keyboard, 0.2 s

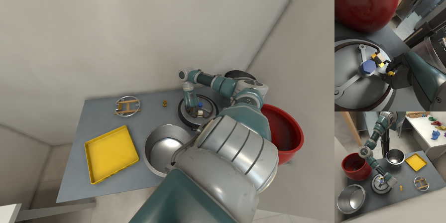R 148 637 442, 1 100 -1, 29 -1 -96, 9, tips 26 38 123, 23 60 124, 6 64 124, -10 43 56, -22 42 51. Base. Head -48 56. Camera 733, 0 83 56, 100 0 0

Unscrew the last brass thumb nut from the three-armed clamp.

> a1 e5 z18 thumb -2 -17 4 index 1 10 2 middle 0 9 2 ring 0 -2 7 little 0 -2 5 B 0 0 0.1
